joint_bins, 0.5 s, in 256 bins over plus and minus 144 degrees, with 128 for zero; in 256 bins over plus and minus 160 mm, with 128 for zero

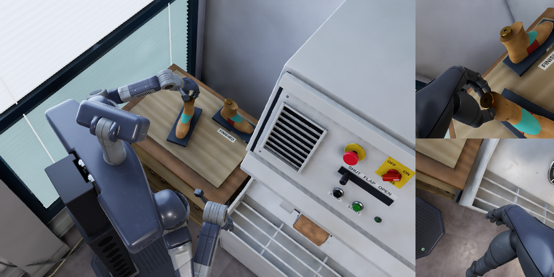R joints 102 69 -83 144 75 -102 38, 223 -271 238, -42 0 -91, 91 0 -42, 96, tips 15 -12 123, 21 106 124, 4 106 125, -13 107 122, -28 104 102. L joints 68 52 -77 98 38 -71 24, 528 306 170, 0 0 -100, -100 -4 0, 28, tips 15 -25 125, 24 -68 125, 6 -67 126, -10 -40 66, -21 -39 60. Torso joints 585. Base. Camera -112 -570 1666, 33 38 -86, 81 -59 6

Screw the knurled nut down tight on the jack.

128 128 128 128 128 128 128 255 128 128 128 128 128 128 128 128 128 128 128 128 128 128 128 129 133 129 119 153 133 92 22 130 107 121 126 138 125 128 137 124 128 128 126 128 128 126 129 128 128 128
